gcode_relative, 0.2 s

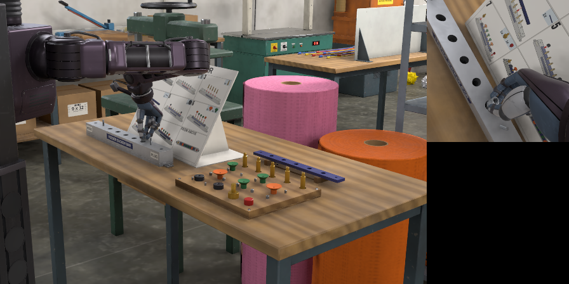R 450 -104 64, -28 1 -96, 96 -2 -28, 8, tips 13 30 104, 20 51 105, 5 50 105, -8 35 49, -18 35 44. Base. Camera -1039 -1154 550, 85 46 -27, 48 -88 0

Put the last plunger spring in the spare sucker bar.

G91 G1 X-2.7 Y0.2 Z-2.9 A-0.3 B-7.1 C0.0 S0.0
